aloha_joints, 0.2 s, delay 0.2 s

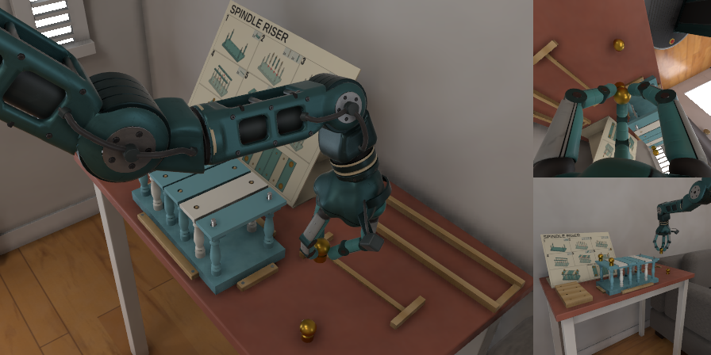R joints -19 36 53 -18 -73 -131, 549 154 161, -24 12 -96, -85 45 27, 22, tips 0 -19 152, 16 9 153, -18 10 152. Torso joints 823. Base. Camera 371 -430 763, 12 78 -62, 99 -15 1
[-0.327, 0.628, 0.926, -0.320, -1.268, -2.283, 0.15, 0.000, -0.019, 0.152, 0.016, 0.009, 0.153, -0.018, 0.010, 0.152, 0.823, 0.000, 0.000, 0.000]

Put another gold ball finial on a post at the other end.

[-0.516, 0.639, 0.999, -0.176, -1.245, -2.708, 0.05, 0.000, -0.010, 0.148, 0.005, 0.005, 0.148, -0.011, 0.006, 0.149, 0.823, 0.000, 0.000, 0.000]
